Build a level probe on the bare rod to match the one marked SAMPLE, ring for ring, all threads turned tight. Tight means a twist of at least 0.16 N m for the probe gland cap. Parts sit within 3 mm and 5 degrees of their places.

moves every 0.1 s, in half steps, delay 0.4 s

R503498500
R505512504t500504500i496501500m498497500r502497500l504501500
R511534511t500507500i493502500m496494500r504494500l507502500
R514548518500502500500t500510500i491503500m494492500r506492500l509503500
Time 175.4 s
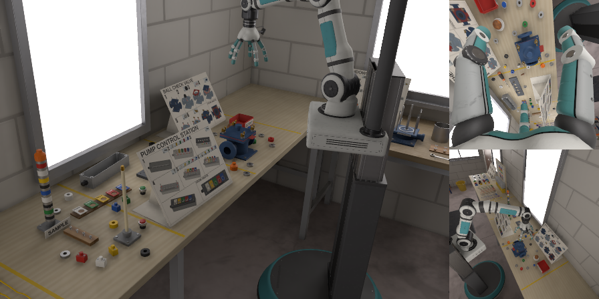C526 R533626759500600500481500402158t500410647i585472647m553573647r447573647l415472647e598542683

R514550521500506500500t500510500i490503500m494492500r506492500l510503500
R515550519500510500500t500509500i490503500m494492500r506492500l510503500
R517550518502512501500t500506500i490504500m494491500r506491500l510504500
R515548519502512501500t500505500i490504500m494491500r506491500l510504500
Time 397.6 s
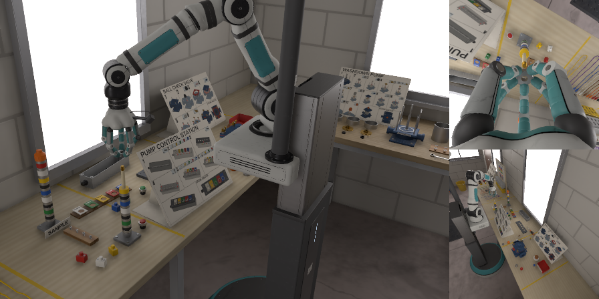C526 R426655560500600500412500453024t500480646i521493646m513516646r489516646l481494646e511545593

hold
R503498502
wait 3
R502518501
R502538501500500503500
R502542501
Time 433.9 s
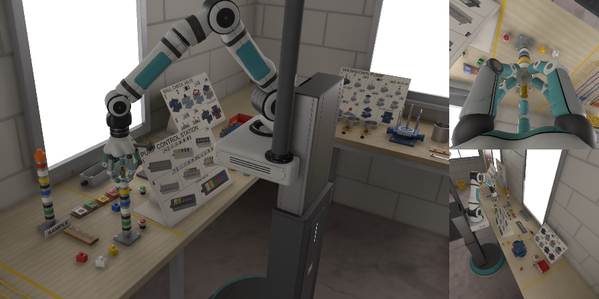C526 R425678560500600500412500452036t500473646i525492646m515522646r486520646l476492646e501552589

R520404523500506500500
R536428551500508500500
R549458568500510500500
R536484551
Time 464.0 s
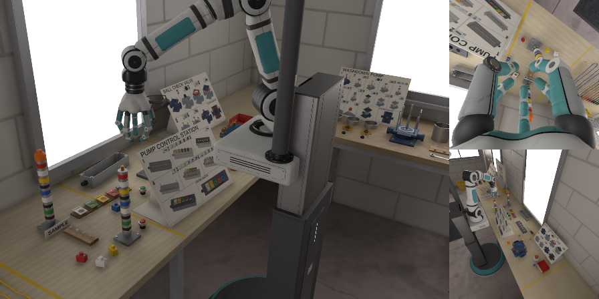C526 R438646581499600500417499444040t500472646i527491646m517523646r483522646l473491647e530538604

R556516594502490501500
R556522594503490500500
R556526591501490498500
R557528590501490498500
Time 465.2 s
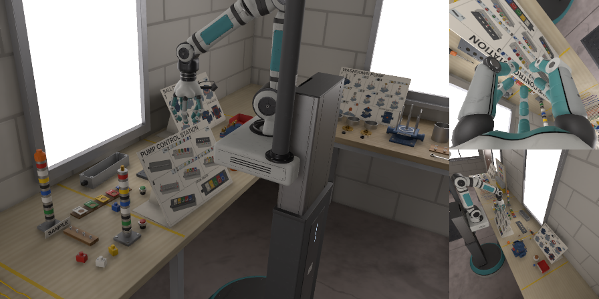C526 R476656639499600500434499425040t500472646i527491646m517523646r483522646l473491647e553536605

R566536581501490498500
R567538583503490500500
R567544580503490500500
R564550577501488498500
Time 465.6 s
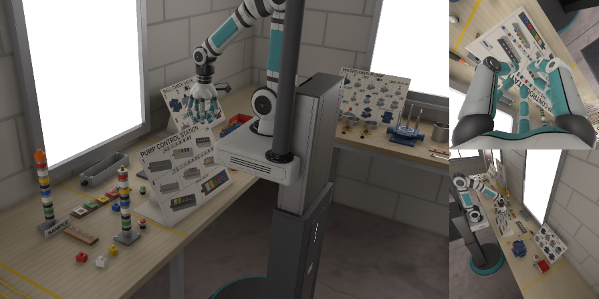C526 R490663657499600499439499421040t500472646i527491646m517523646r483522646l473491647e549536607

R559558574501488498500
R554566570503490500500
R548576562503490500500
R540586553501490498500
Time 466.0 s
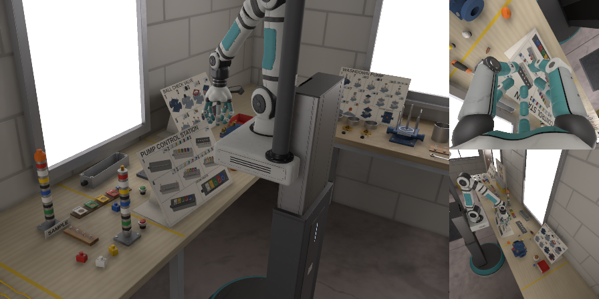C526 R504672674499600499446499416040t500472646i527491646m517523646r483522646l473491647e542536617

R528596545501490498500
R519602535503490500500
R508606522503490500500
R500606510503490500500
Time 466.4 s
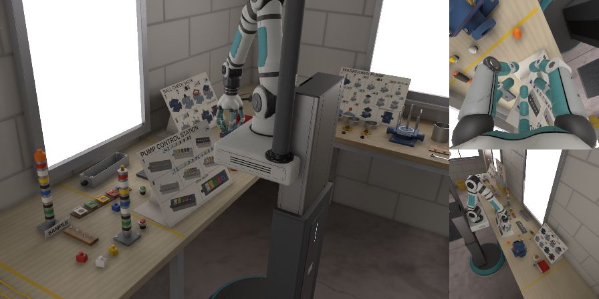C526 R515687688499600499453499412040t500472646i527491646m517523646r483522646l473491647e537542637

R493590502
R491568498
R495536496
hold
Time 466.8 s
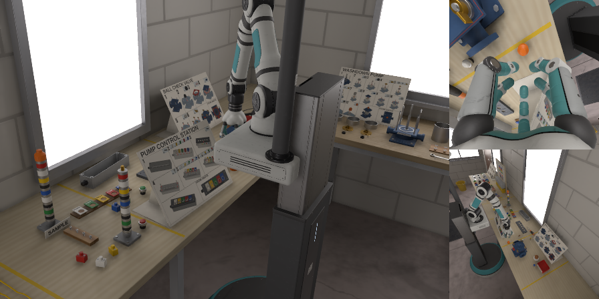C526 R519709694499600499460499408040t500471646i527491646m517523646r483522646l473491647e531555660

hold
hold
R500498500500498500500
hold
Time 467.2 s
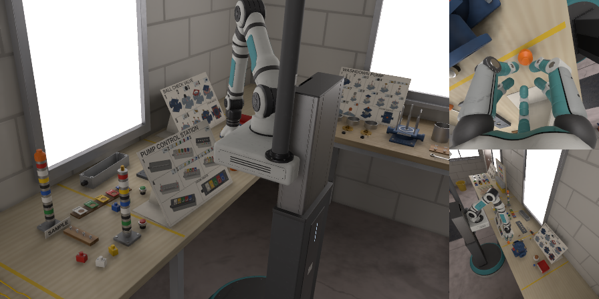C526 R517722694500600500461500408040t500472646i527491646m517523646r483522646l473491647e527561666

R509508502500500500500
R521526506
R522544507
R516554505
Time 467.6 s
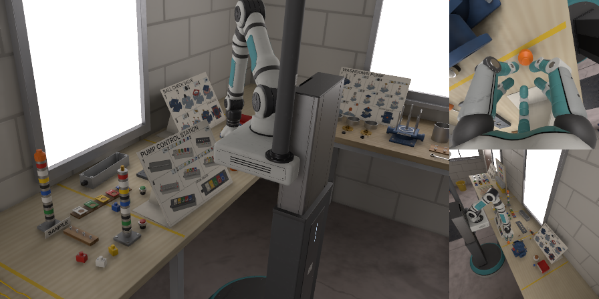C526 R517721694500600500462500408040t500472646i527491646m517523646r483522646l473491647e527561666

R510554503
R504546501
R501530498t500503500i497501500m498498500r501498500l503501500
R501514498t500504500i496501500m497497500r502497500l505501500
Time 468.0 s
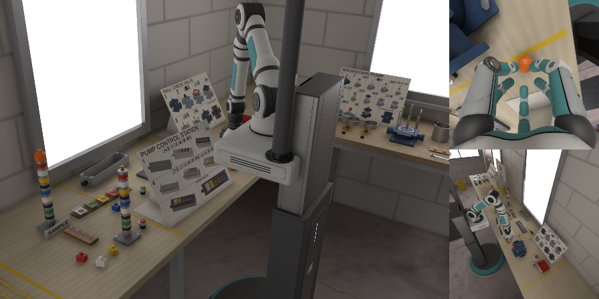C526 R521728696499600500462500408040t500472646i527491646m517523646r483522646l473491647e528568673

R501504498t500504500i496502500m497497500
Rt500504500i496501500m497497500r503497500l505501500
Rt500504500i496501500m497497500r503497500l505501500
Rt500504500i496501500m497496500r501499500
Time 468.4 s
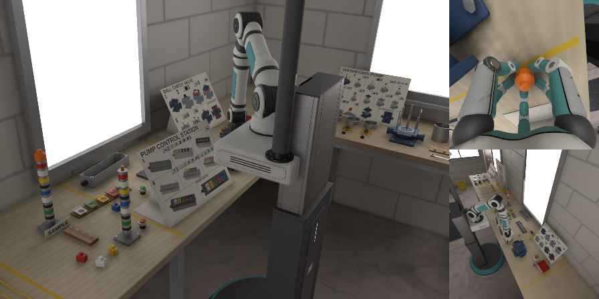C526 R521737696500600500462500408038t500473646i526492646m516522646r484522646l474492646e527574678

Rt500499500i501500500m501500500r500501500l502501500
R500492497t500506497i492503496m495493496r506493496l508503496
R500470497t500512494i484506491m490486491r511485491l516506491
R502440494498494499500t500516491i478507487m486481487r514481487l522507486
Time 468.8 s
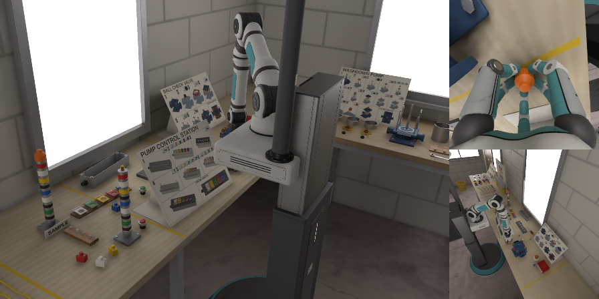C526 R522737696500600500462500408031t500477647i523493647m514519647r486520647l479493647e527574678

R504412485498486499500t500515492l521506487
R503398477500476500500
R499394472500470500500i480508488l520505488
R496396469500470500500
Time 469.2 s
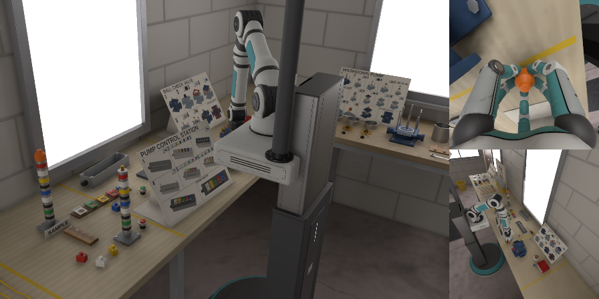C526 R521731696500600500463500407028t500478646i521493646m513518646r487519646l480494646e528569674

R493398467500468500500
R484400465498468499500
R477400462498468499500
R468406460498468499500
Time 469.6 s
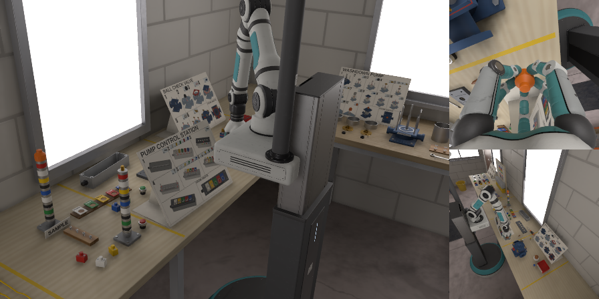C526 R521708690500600500483500402028t500479646i521493646m513518646r487518646l481494646e533551655

R456414456497468500500
R443426453499468502500
R431440449499468502500
R424450444497468500500
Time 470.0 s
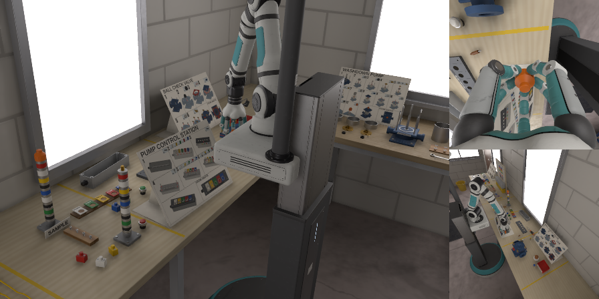C526 R516687682501600500507500400028t500479646i521493646m513518646r487518646l481494646e538539630

R422458437497468500500i481509488m486483487l520504488
R426466430499468502500
R430472423499468502500
R433478420499468502500
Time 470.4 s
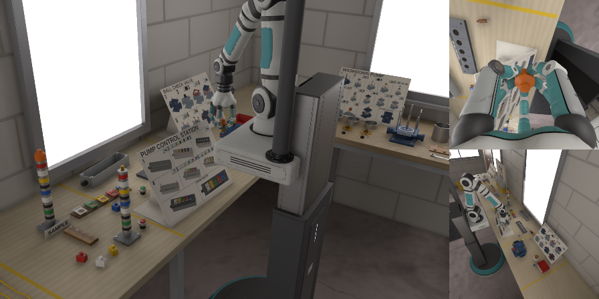C526 R502673671501600500531500405028t500479646i521493646m513518646r487518646l481494646e543536614

R433482417497468500500
R435486414497468500500
R438488414499468502500
R439490412498468503500
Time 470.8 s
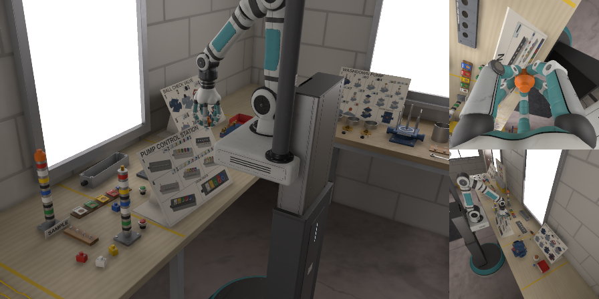C526 R487667654501600501553500415028t500479646i521493645m513518646r486518646l481494646e547536609

R439490409496468502500
R440490411497470500500
R440490411497470500500
R441490409499468502500
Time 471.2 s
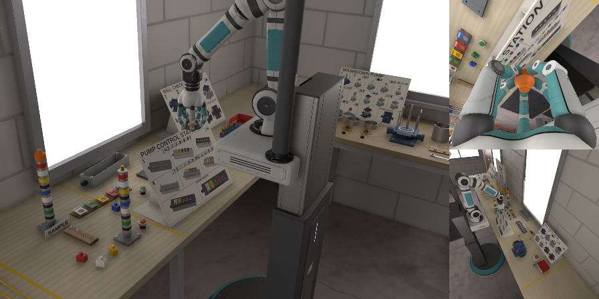C526 R473664635501600501572500431028t500479646i521493645m513518646r486518646l481494646e546536608

R441490409499468502500
R441490409497468500500
R440490411497468500500
R441490409497468500500
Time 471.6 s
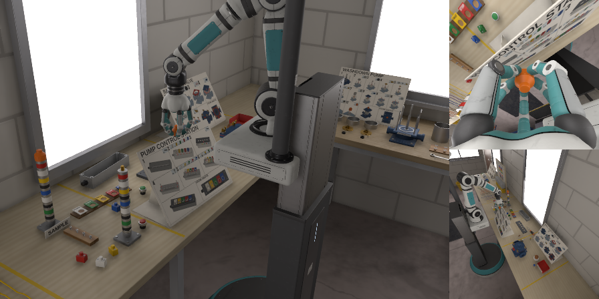C526 R460661615501600501587500450028t500479646i521493645m513518646r486518646l481494646e540536608

R441490409497468500500
R443490410499468502500
R444490409499468502500
R444488409497468500500
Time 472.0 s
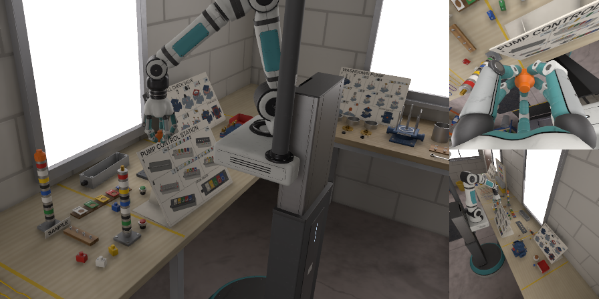C526 R447659595501600501596499472028t500479646i521493645m513518646r486518646l481494646e530538605

R445488411497470500500
R453488420499476502500
R462490435499488502500
R475492458
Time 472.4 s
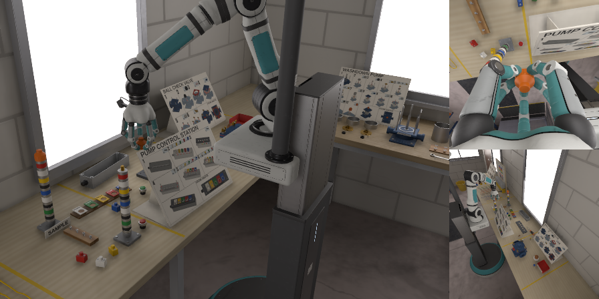C526 R435657575501600501600499497028t500479646i521493645m513518646r486518646l481494646e518541599

R491496483
hold
R505498504499500502500
Ri481509489m487482488
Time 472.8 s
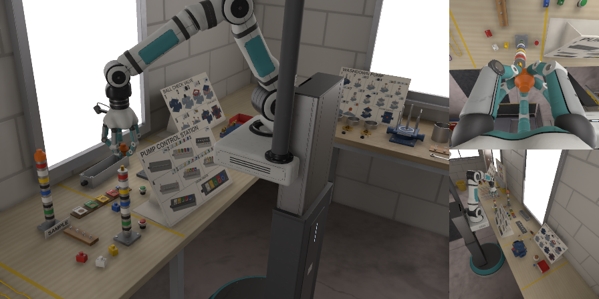C526 R425655561501600500600499508028t500479646i521493645m513518646r486518646l481494646e510546593

hold
R503508500
R504524498
R507534498499500502500
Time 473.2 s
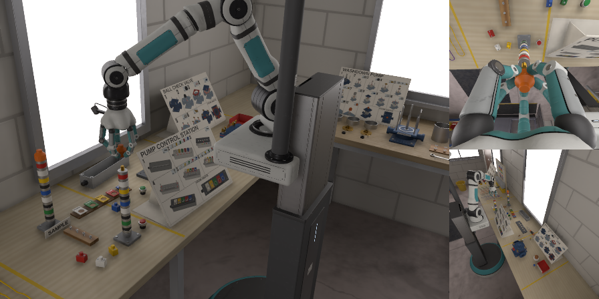C526 R425655561500600500600500508028t500479646i521493645m513518646r486518646l481494646e510546593

R506534499
R504530501
R502522501
R502514501
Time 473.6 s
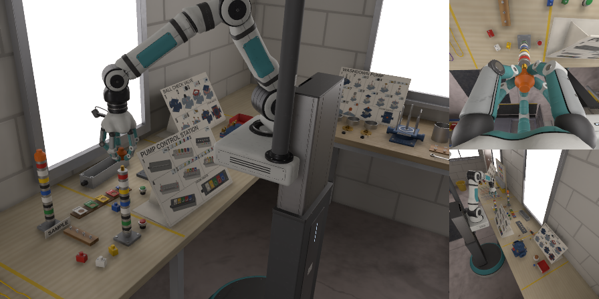C526 R426660560500600500600500508028t500479646i521493645m513518646r486518646l481494646e508547592

R503514502
R504512501
hold
hold
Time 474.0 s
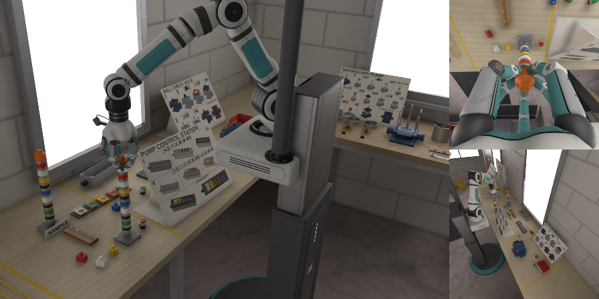C526 R426666560500600499600500508028t500479646i521493645m513518646r486518646l481494646e506548592

R503500500500542500500
R502500501500586500500
R502500501500602500500
R502500501500604500500
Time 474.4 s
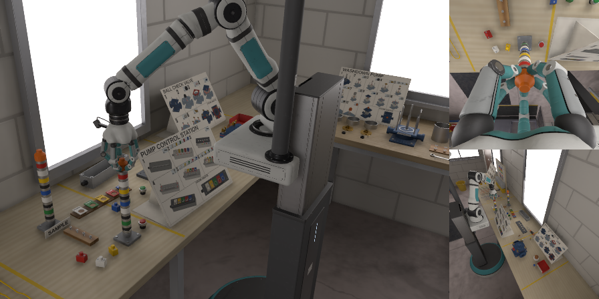C526 R426667560500600499600500508028t500479646i521493646m513518646r487518646l481494646e506548591

R503500502500604500500
R504500501500604500500
R504500501500604500500
R504500501498604499500i481510489r514483488
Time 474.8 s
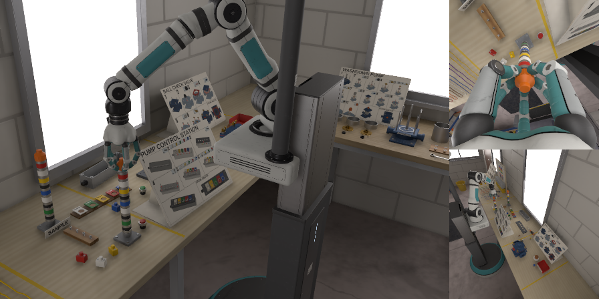C526 R426667560500600500582500442028t500479646i521493646m513518646r487518646l481494646e506548591

R504500501498604499500
R504500501500604500500
R504500501500602500500
R503500500500602500500
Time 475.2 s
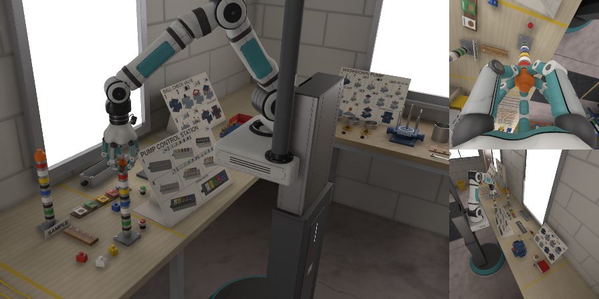C526 R426667560500600500518500402028t500479646i521493646m513518646r487518646l481494646e506548591

R503500500498604499500
R503500500498604499500
R503500500500602500500
R503500500500602500500
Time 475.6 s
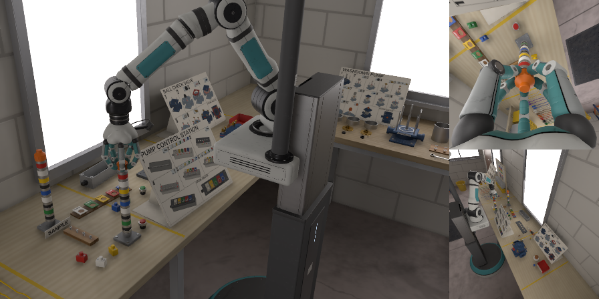C526 R426667561500600500444500417028t500479646i521493646m513518646r487518646l481494646e506548591

R503500500500604500500
R503500500500604500500
R503500500500602500500i482511489
R503500500497602500500
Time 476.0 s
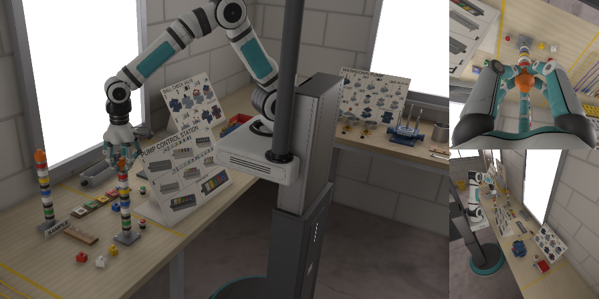C526 R426667561500600500402500479028t500479646i521493646m513518646r487518646l481494646e506548591

R503500500497604500500
R503500500500604500500
R503500500500602500500
R503500500500602500500
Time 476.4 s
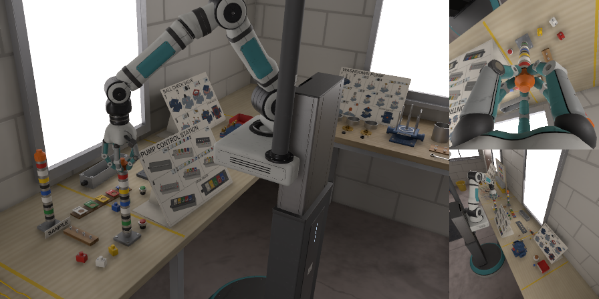C526 R426667560500600500415500553028t500479646i521493646m513518646r487518646l481494646e506548591

R503500500500602500500
R503500500500602500500
R503500500498604499500
R502500501498604499500t500510495i486508492m489487491r510487492l516503492
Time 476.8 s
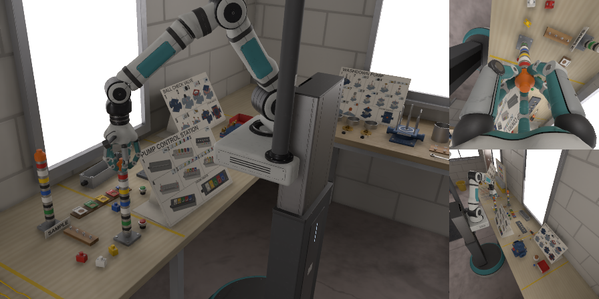C526 R426667560500600500477500597028t500479646i521493646m513518646r487518646l481494646e506548591

R502500501500602500500t500504499i495503498m496495498r504495498l505501498
R503500500500594500500t500499500i501500500m500501500r500501500l499500500
R503500500500560500500
R502500501500522500500t500499499m500501499r499500499
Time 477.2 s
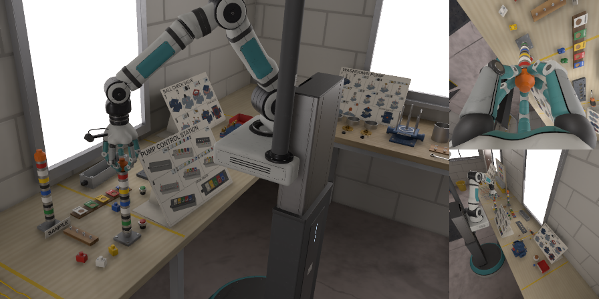C526 R426667560500600499551500586028t500479646i521493646m513518646r487518646l481494646e505548591

Ri500501500r499500500l500499500
Rt500497500i503500500m501502500r498502500l498498500
Rt500497500i504500500m502503500r498503500l496498500
hold
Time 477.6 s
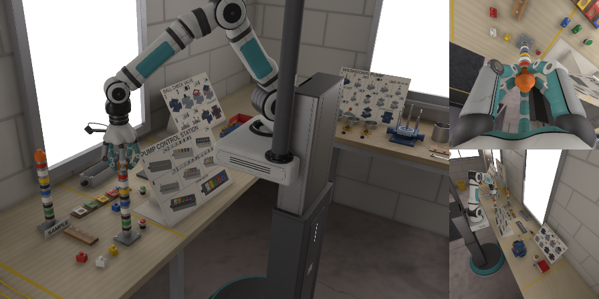C526 R426668560500600500584500554032t500477646i523492646m515520646r486520646l479494646e505548591

R504498501500486500500t500498500r499501500l496499500
R504498501500468500500i501499500
R503498502499438502500t500498501
R502498501499410502500m500500501r499501501l499499501
R503498502502396501500
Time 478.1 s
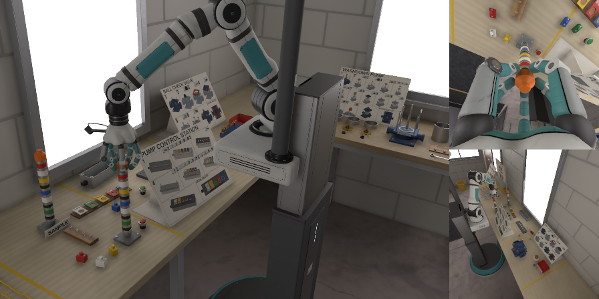C526 R426668560500600500583500555038t500474646i526492646m516522646r484523646l475492646e505549591

R503498502502394501500t500499500
R502496501500394500500l499500500
R502496501500394500500
R502498501500394500500
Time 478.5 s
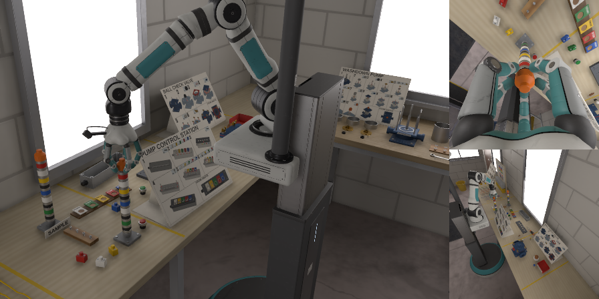C526 R426668560500600499544500590041t500472646i527491646m517523646r483523646l473491646e505548591

R504498501500394500500
R504498501500394500500
R503498500500394500500
R502498501500394500500
